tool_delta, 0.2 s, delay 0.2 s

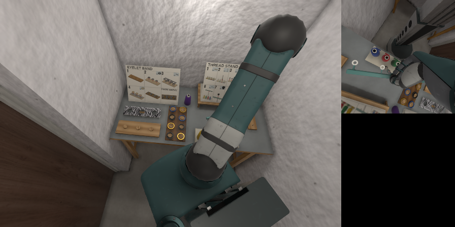R 338 764 462, 19 80 57, -25 60 -76, 9, tips 15 36 124, 21 58 124, 4 61 125. Base. Camera 1073, 0 86 52, 100 0 0

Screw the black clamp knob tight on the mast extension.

R499498499500498498502t500498500i500503500m500502500 B500500500
